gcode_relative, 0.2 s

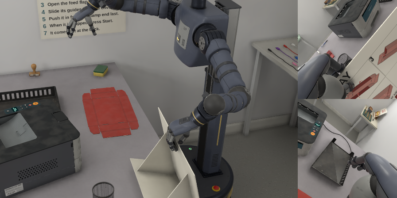R 604 -87 415, 0 0 -100, 100 0 0, 96, tips 15 -12 123, 21 106 124, 4 106 125, -13 107 122, -28 104 102. L 402 673 267, 5 -2 -100, -92 38 -5, 0, tips 18 -43 123, 21 -55 125, 2 -50 125, -12 -48 120, -27 -60 108. Base. Camera 894 1785 1176, -28 -81 -51, -95 31 3

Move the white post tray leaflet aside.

T2 G91 G1 X27.0 Y0.4 Z-8.8
T2 M100 (middle) -0.3 3.2 -3.4
T2 M100 (ring) -0.2 1.1 -0.6
